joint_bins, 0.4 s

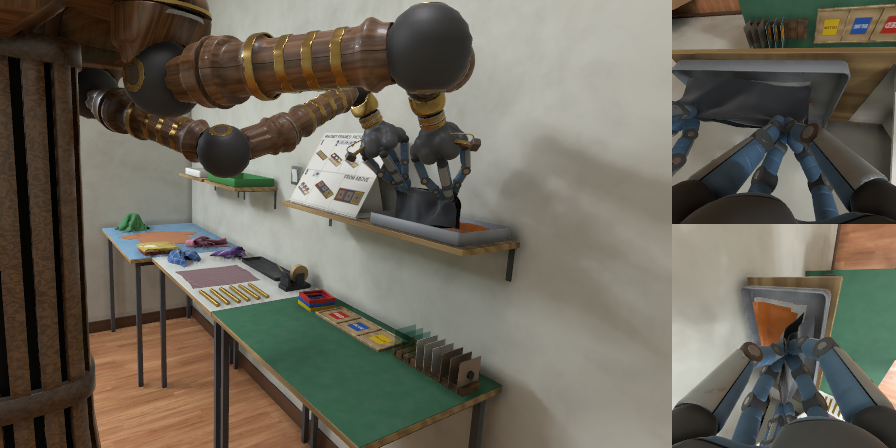R joints 71 94 -86 117 73 -69 -80, 733 -381 526, 52 3 -85, -54 79 -30, 1, tips 0 -8 179, 17 3 179, 3 13 180, -11 0 179. L joints -74 72 63 92 -54 -88 -59, 752 -211 528, 48 -22 -85, -48 75 -46, 0, tips 0 8 182, 11 0 184, -6 -9 183, -17 0 173. Torso joints 462. Base. Camera -209 -1042 627, 65 74 -17, 76 -65 5

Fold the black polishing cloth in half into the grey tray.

126 125 121 125 122 133 129 0 128 128 128 128 128 128 128 128 128 128 128 128 128 126 133 125 131 135 128 0 128 128 128 128 128 128 128 128 128 128 128 128 127 128 128 128
